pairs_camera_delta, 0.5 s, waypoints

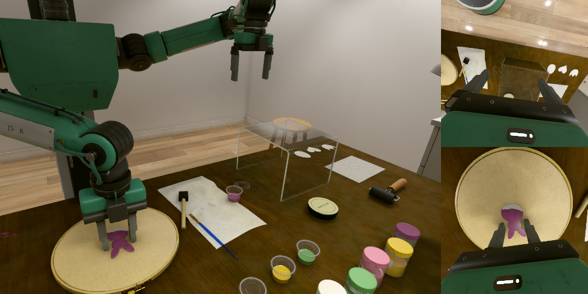R -206 187 548, -5 91 40, 87 -15 46, 42. L 91 -216 822, -5 92 40, 84 -18 52, 110. Camera 422, 5 -92 -40

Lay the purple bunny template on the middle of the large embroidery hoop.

R: position x=+1 y=-20 z=-8 rotation rx=+1.6 ry=+2.5 rz=+0.1 | L: position x=-2 y=+4 z=-2 grip=-4
